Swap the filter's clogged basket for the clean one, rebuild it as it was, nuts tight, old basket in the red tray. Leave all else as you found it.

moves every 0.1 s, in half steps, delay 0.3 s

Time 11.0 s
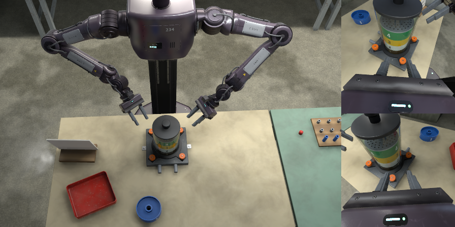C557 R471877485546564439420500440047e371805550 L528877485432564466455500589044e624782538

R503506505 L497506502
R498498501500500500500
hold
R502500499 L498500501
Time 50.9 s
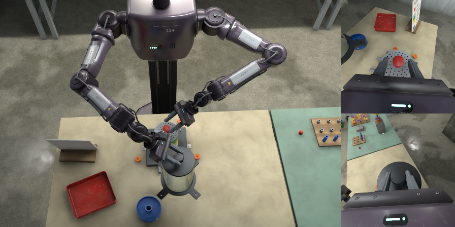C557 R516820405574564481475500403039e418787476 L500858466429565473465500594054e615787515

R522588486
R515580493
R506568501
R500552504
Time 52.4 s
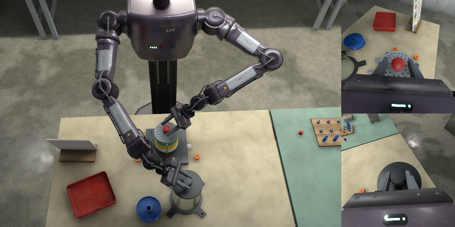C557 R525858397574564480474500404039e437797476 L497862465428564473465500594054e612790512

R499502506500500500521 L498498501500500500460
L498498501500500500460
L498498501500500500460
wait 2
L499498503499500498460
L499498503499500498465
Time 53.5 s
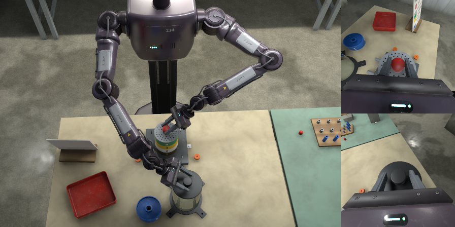C557 R525858397574564480474500403060e437797476 L497863465429565473465500594035e612791512

R451448550 L507422503
R450466574500500500497 L526446500
R457490589 L558492491
R465506595500498500496e426536547 L581532486
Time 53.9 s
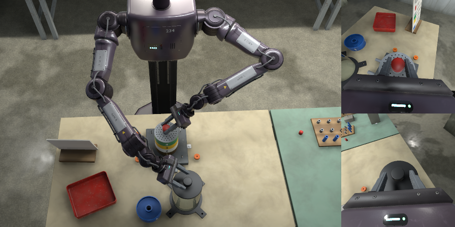C557 R520853399574564480474500404060e428797477 L497858465429565473465500594035e613789512

R471512596 L586552486
R471512596 L580562488e514498529
R468510599 L572568490
R466510600502500499497 L567572491
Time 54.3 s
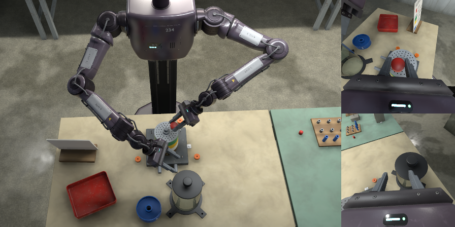C557 R509849420574564480474499404056e404805489 L511856463429565473465500594035e620784523

R468508599 L566572492
R468510599 L567572491
R468512599 L569572489
R473516593500500500497 L567572491
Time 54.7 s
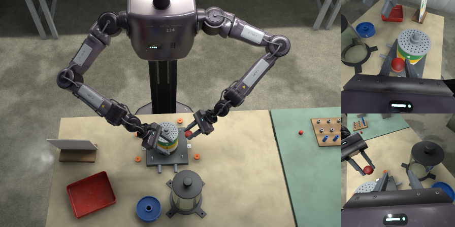C557 R503852438574564480473500404053e393806498 L525869461429565473465500594035e621785526

R482522584 L565572490
R497532559 L554572492
R516540525 L539574494
R527542502 L526572496
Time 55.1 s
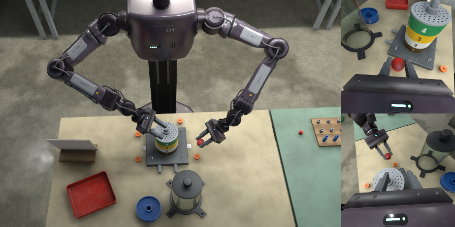C557 R497855459574564479473500404050e381805512 L540886459429565473465500594035e620789526

R529536493 L512562500
R519524497 L504540502
R507510503 L499516503
hold
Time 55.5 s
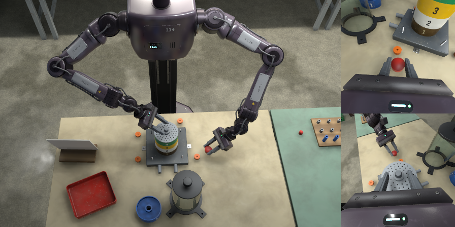C557 R499863466574564480473500404050e381808515 L550902457428565473465500594035e616796522

hold
hold
hold
R500498500
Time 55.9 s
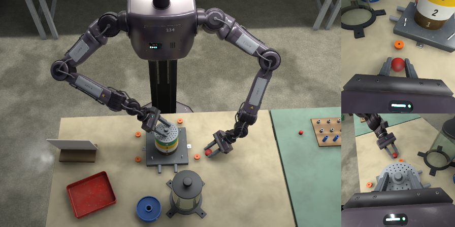C557 R502866466574564480473500404050e384811514 L550907457429564473465500594035e614800521

R500498500
R500498500
hold
hold
R499498503500500500460 L499500503500500500520
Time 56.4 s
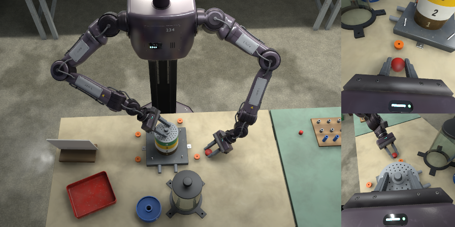C557 R502866465574564480473500404050e384811514 L550907457428564473465500594035e614800521

R499498503500500500460
R498498501500500500460
hold
R500500500500500500461
hold
R499496503 L502494503
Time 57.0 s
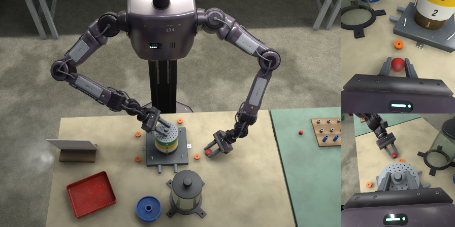C557 R502866465574564480473500404032e384811513 L550907457428564473465500594041e614800521

R499470503 L516476506
R498440501 L527452513
R489416505 L515428519
R474412512 L489414524500500500497e529448534
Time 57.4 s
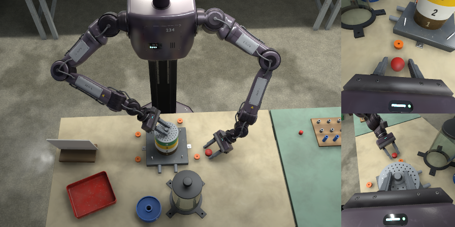C557 R502865465574565480473500404030e384811513 L551907457428564473465500594055e614800521

R442456525 L453414520e519456523
R414506533 L428424517
R405536537 L417428515
R405546537 L416430513
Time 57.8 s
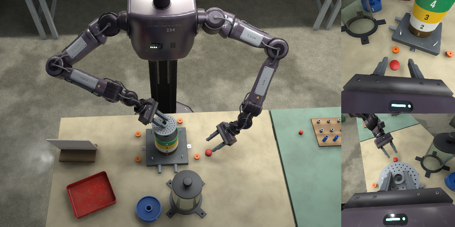C557 R498848467574565480473500404030e380804513 L552891461429565473464500593055e620790528

R409550536 L413436515
R410552533 L411440516
R413556534 L407446518
R413558534 L405454515
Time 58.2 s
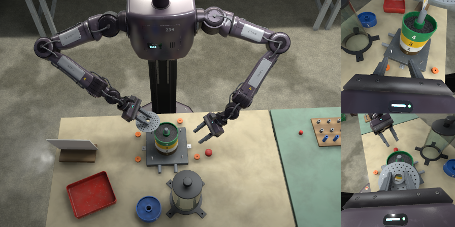C557 R477857474574564480473500404030e369791528 L534875464429565473465500594055e622785531

R414562533 L406466512e476512447
R419566532 L412482511
R420568531 L431508503
R422566530 L452530495
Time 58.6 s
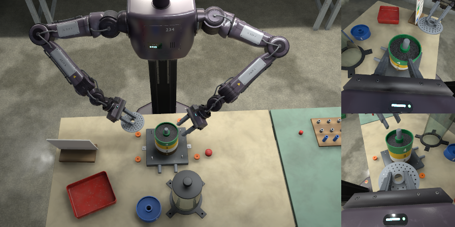C557 R456871482574564480474500404030e364778539 L511864467429565473465500594052e619787522

R423566532500500500500 L469538491
R428568532 L477534493
R441572526 L486520497
R458576519
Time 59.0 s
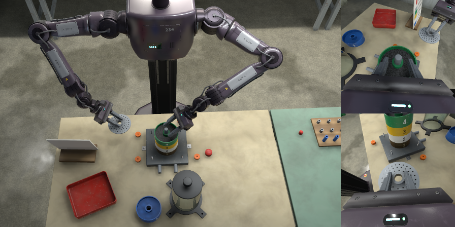C557 R440884487574564480474500404030e364777541 L499868466429565473465500594052e613791514

R476568511
R492556505
R501532502
hold
